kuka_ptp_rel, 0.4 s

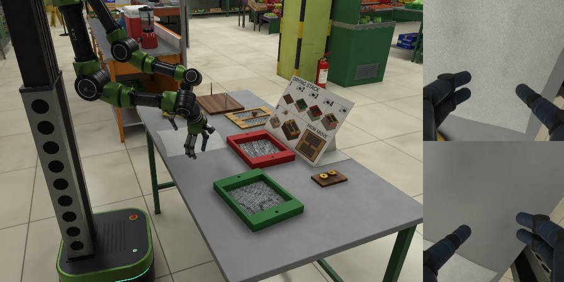R joints 22 -2 88 35 -71 109, 470 -317 84, -2 -4 -100, -74 -67 4, 56, tips 0 -37 146, 12 36 146, -12 36 146. L joints -30 21 57 26 -106 44, 454 -40 77, 4 1 -100, -97 -24 -4, 55, tips 0 37 146, 12 -36 146, -12 -36 146. Torso joints 824. Base. Camera 258 -1477 746, 20 86 -46, 97 -23 -1

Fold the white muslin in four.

R: PTP_REL {A1 -6.82, A2 -0.63, A3 -0.09, A4 -8.97, A5 11.97, A6 22.96}
R: GRIP(56.2)
L: GRIP(55.3)
